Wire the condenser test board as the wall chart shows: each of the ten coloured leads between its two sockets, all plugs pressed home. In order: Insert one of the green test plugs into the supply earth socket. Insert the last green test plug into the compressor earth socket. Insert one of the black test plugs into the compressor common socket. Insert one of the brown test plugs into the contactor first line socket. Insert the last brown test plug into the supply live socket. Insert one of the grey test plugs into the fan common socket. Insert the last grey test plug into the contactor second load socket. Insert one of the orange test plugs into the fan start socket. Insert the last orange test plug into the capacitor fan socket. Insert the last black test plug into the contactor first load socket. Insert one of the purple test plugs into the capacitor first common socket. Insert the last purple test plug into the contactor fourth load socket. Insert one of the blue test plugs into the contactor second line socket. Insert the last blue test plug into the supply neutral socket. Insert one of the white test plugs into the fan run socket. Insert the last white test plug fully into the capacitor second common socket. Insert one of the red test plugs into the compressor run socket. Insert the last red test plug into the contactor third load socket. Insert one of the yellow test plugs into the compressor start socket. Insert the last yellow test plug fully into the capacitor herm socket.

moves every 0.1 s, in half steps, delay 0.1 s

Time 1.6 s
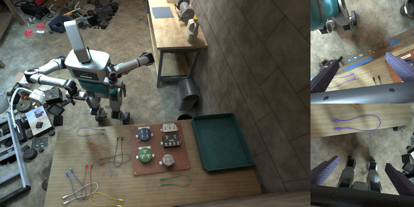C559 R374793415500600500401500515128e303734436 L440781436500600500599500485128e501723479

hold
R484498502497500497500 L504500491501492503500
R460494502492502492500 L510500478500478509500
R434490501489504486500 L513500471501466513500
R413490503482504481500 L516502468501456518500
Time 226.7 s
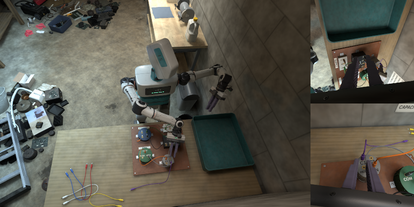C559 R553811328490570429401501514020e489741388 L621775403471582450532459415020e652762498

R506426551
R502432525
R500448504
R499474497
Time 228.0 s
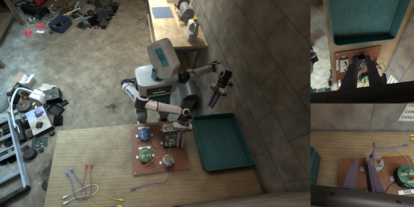C559 R567795338496570429400500506020e496733389 L627775413476582448540459418020e650762510

R502498501 B500500569
R502498501500500500500 B500500570
B500500568
B500500564
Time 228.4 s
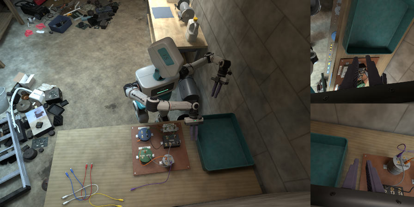C559 R595795352512570430401501484020e515733387 L638774438488582444556459428020e640762537

B500500556
R499500497 B500500546
R499500497 B500500533
B500500519
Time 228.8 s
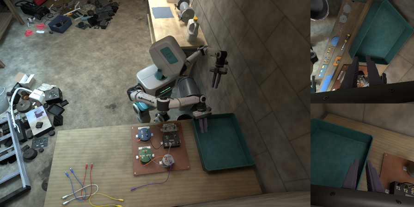C559 R616795368524570433406501467020e531733388 L643774460498582442568459439020e627762558

R497500497 L499500497
hold
hold
hold
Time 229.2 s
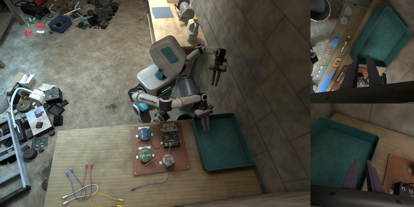C559 R619795371526570434407501464020e533733388 L643774464500582442570459441020e625762561

hold
R479498484504512491506
R454496466509526480500
R436494452513540471500
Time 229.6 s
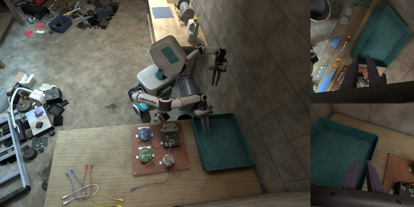C559 R617795370526570434406504467020e532732387 L643775464500582442570459441020e625762561

R427496448515550465500
R423500446514556463500
R424500444513558462500
R425500442512556464500
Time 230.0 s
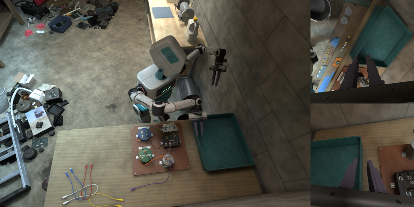C559 R602794358520571433405531504026e520730377 L643775464500582442570459441020e625762561

R424500444511556465500
R424500444509558465500
R424498444507558464500
R424500444507558466500
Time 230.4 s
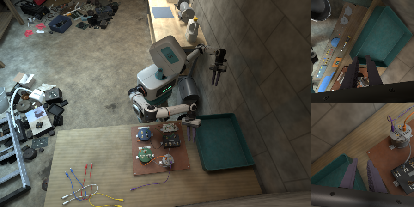C559 R585794346511572432428553545026e507731368 L643774464500582442570459441020e625762561

R424500444506558468500e450502480
R426500445504558467500
R425500447501558468500
R424502444499558469500
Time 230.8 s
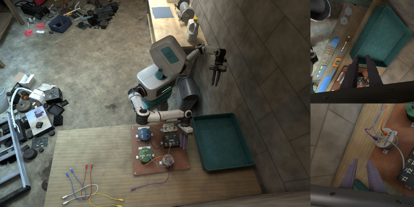C559 R568794333501574433471565571026e495732363 L643774464500582442570459441020e624762562

R424500444497558468500
R424498444496560470500
R426498445493560471500
R426500445491558472500e463510494
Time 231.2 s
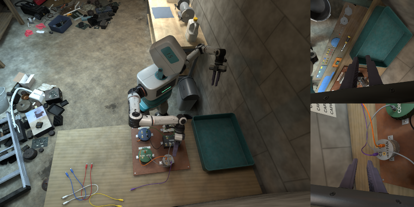C559 R551794321489574434521567572026e484735359 L643774464500582442570459441020e624762562

R424500444490558474500e465510495
R424498444488558473500e469512495
R426502445487556475500
R426500445485556476500
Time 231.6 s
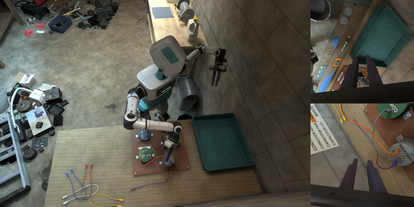C559 R534794308475574437563562547026e476738358 L643774464500582442570459441020e625762561

R426500445482558477500
R426502445481556478500
R426504445479556479500
R425510447478556481500
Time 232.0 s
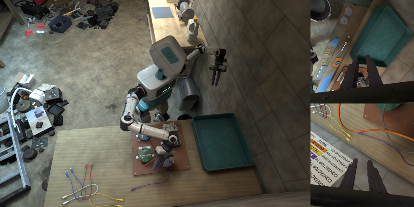C559 R516794294460572443587549501026e471743356 L643774464500582442570459441020e625762561

R428516446475554482500
R433530448472554483500e505520494
R437546454472552485500
R451562463471552487500
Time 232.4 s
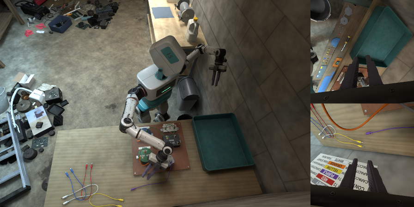C559 R501798284448568449585535460026e471746355 L643774464500582442570459441020e625762561

R466578474468552488500
R479586484465550491500
R487592490467546492500
R495600496475534493500
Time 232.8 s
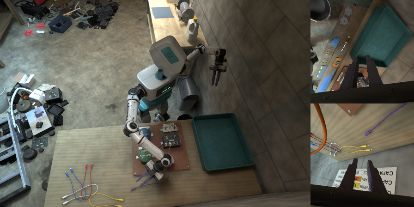C559 R493815277435562457563513424026e479757352 L643774464500582443570459441020e625762561

R499602497484520497500
R501588498492508499500
R502566501
R502536501
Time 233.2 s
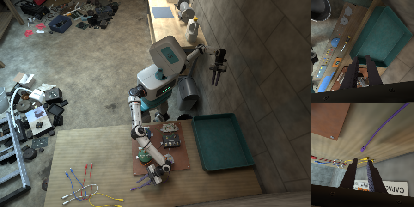C559 R492838277429558461548500412026e490773352 L643775464500582443570459441020e625762561

hold
hold
hold
R485506493 Le489482510
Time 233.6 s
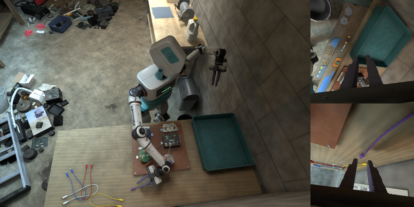C559 R492841277429559461548500412026e490774353 L643775464500582443570459441020e625762561

R470512484
R457520479501502498500
R454528475
R465530480
